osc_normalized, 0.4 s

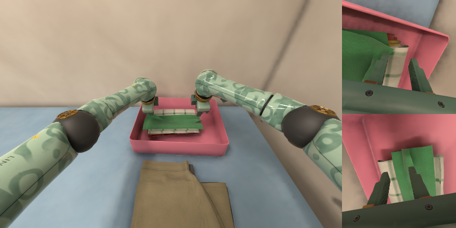R 694 -132 131, 40 -2 -92, -92 -3 -40, 35. L 745 102 98, 49 1 -87, 87 2 49, 38. Base. Head 0 40. Camera 163 0 555, 77 0 -64, 0 -100 0

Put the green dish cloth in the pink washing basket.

[-0.032, -0.050, -0.070, 0.128, 0.026, -0.002, 0.36, -0.010, -0.001, 0.046, 0.000, 0.015, -0.001, 0.32, 0.000, 0.000, 0.000, 0.000, 0.000]
